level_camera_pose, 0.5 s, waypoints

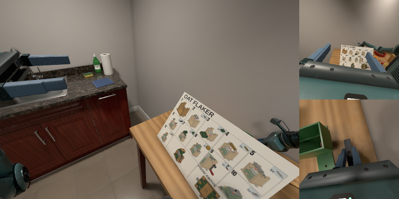R 558 530 378, -29 82 49, 87 1 50, 19. L -190 83 239, 90 7 44, 43 12 -90, 110. Base. Camera 1436, 0 56 83, 100 0 0
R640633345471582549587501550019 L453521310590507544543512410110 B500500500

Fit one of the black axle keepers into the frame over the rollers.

R638613345475582551590501543000
